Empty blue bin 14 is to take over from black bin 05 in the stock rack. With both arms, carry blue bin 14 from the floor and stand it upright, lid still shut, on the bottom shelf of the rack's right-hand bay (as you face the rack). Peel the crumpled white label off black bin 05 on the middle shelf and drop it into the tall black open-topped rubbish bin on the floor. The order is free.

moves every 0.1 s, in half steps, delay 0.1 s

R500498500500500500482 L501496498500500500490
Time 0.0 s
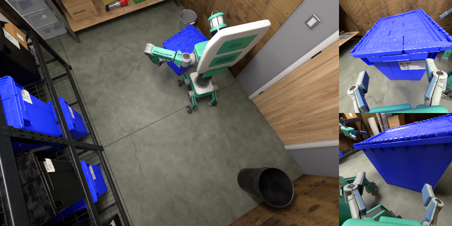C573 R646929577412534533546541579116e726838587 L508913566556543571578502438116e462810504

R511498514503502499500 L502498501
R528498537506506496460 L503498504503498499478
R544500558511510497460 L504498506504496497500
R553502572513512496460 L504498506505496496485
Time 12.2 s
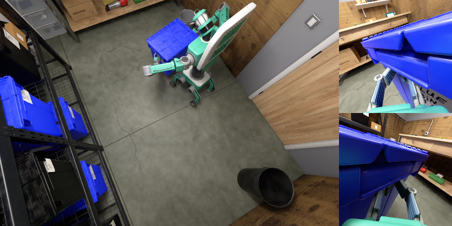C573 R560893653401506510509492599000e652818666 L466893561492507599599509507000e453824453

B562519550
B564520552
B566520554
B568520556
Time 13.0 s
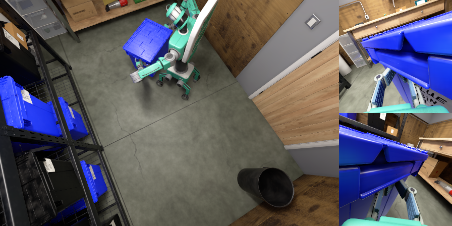C573 R459893656403506476476492597000e548818698 L402893538459507591591509540000e427824433

R504490497 B560518549
B556516545
B550514541
B544513537
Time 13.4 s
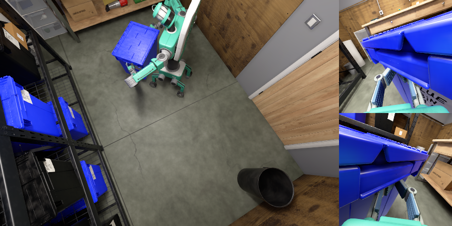C573 R423893648407506464464492593000e502818701 L381893524448507585586508551000e418824422

B538511531
B531509525
B524506519
B516504513
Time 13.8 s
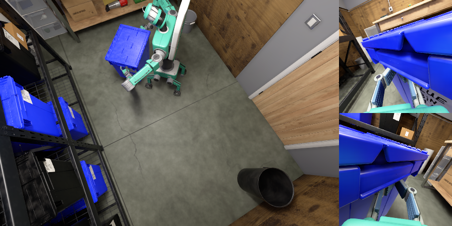C573 R399893639410507456456492589000e475818700 L367893513441507581581508558000e413824415

B507502506
B504499504
B507496507
B514492512
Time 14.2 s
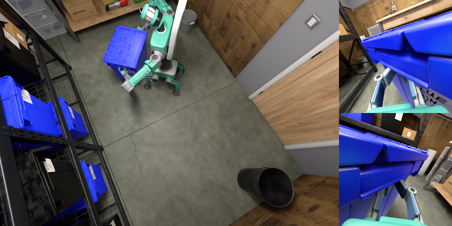C573 R393892638411507454454492588000e469818701 L365893510439507579579508560000e413824415

B522488518
R501490503500500500500 B530485525
R501492503 B536483530
B542480535
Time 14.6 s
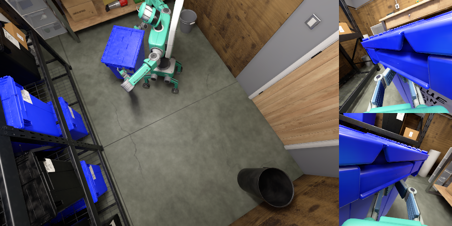C573 R379893639414507449448492585000e448818707 L358893510435507575576508565000e412824417

B548477540
B553475544
B556474548
B560473551
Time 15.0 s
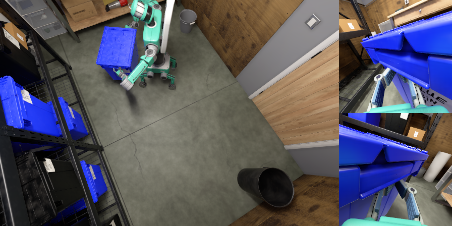C573 R349893637421507439438492578000e408818713 L345893507426507567567508574000e410824422

B563471553
B564470554
B565470554
B565470554
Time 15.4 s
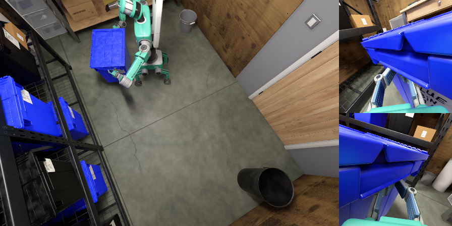C573 R313893630432507427427492567000e357818714 L329893500416507554554508584000e407824427

B564471554
B562472553
B559473550
B556474547
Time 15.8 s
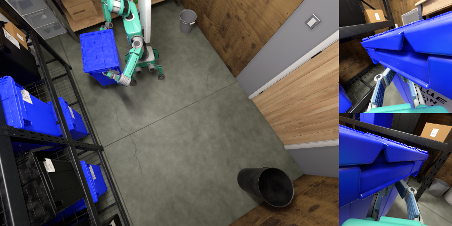C573 R277893617445507417417492555000e309818707 L314893491408507540540509591000e403824431

B552475543
B547477539
B541480535
B535483530
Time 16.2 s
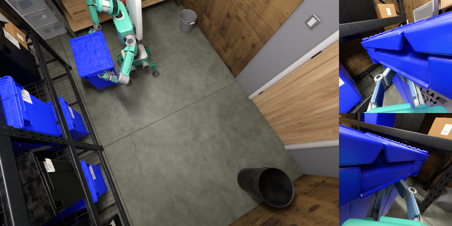C573 R251893603456507411411492544000e273818697 L303893483404507528528509596000e399824434

R504488500 B528487524
B521490518
B514493512
B507496506
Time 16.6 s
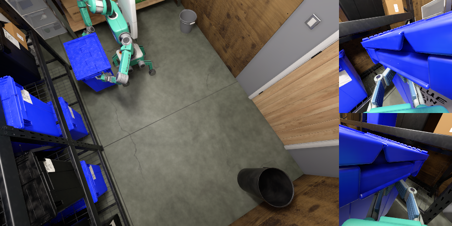C573 R238893593462507408408492538000e256818690 L298893477403507521522508597000e397824435

hold
hold
hold
hold
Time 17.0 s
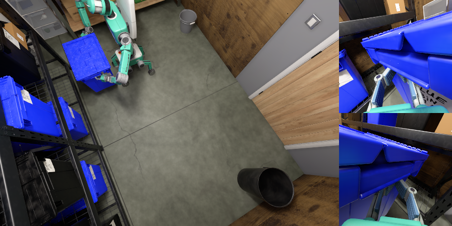C573 R237893593462507408408492537000e255818690 L298893477402507521521508597000e397824435

B502500500
B509498500
R502490501 B521496500
B534493500
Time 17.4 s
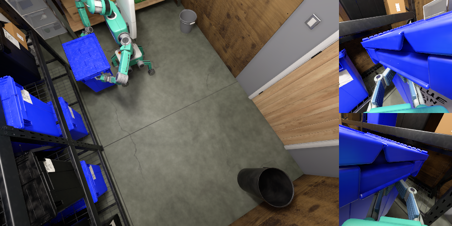C573 R235892592462507408408492537000e251818689 L296893476402507521521508597000e393824434

B546491500
B554489500
B559488500
B561487501
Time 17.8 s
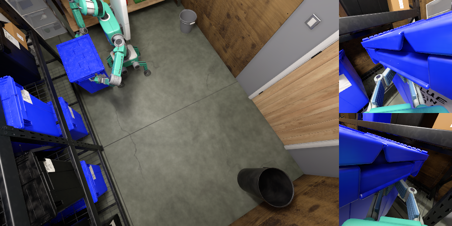C573 R215893586462507408408492537000e229818682 L276893470402507521521508597000e371824428

B560488501
B555489500
B548491500
B538493500
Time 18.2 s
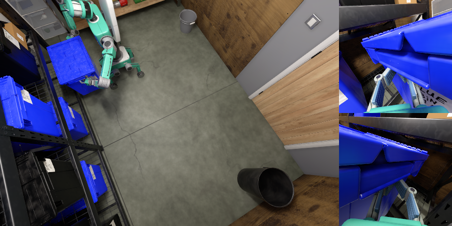C573 R190893579462507408408492537000e206818675 L251893463402507521521508597000e348824421

B526495500
B512498500
hold
hold
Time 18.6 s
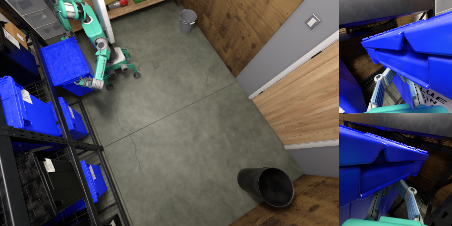C573 R181893576462506408408492537000e199818673 L242893461402507521521509597000e342824419

hold
hold
hold
hold
